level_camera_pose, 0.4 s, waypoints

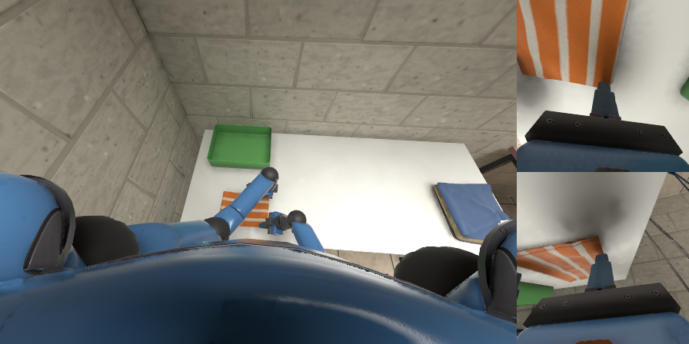R 20 902 182, -60 80 5, -9 0 -100, 0. L 46 898 341, 0 100 0, 9 0 100, 0. Base. Head 5 62. Camera 944, 0 88 47, 100 0 0
R505726295440580505491500400000 L512724335500600500509500600000 B500500500 E500500

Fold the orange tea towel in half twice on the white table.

R504726295442582505491500400000 L516726334500600500509500600000
